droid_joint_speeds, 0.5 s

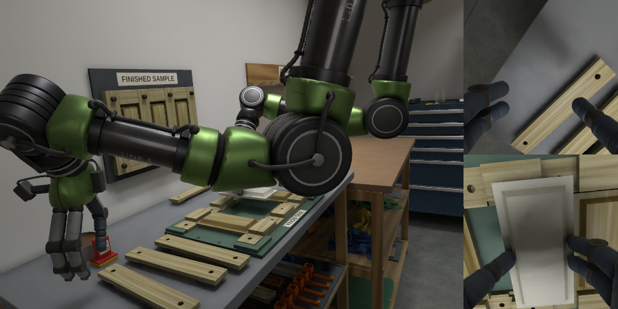R joints -18 2 105 36 -92 115, 452 -34 62, 0 -2 -100, -1 -100 2, 53, tips 0 -35 145, 12 36 147, -12 36 147. L joints 40 10 100 43 -110 98, 454 440 92, 0 0 -100, 54 -84 0, 64, tips 0 41 146, 12 -40 146, -12 -40 147. Torso joints 716. Base. Camera 3 678 320, 56 -81 -19, -83 -55 -9

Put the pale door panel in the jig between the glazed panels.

[-0.07, -0.04, -0.03, -0.02, 0.09, 0.02, 0.69, 0.000, 0.000, 0.000, 0.000, 0.000, 0.000, 0.000, 0.000, 0.000, 0.00, 0.00, 0.00, 0.00, 0.00, 0.00, 0.49, 0.000, 0.000, 0.000, 0.000, 0.000, 0.000, 0.000, 0.000, 0.000, 0.000, 0.000, 0.000, 0.000]
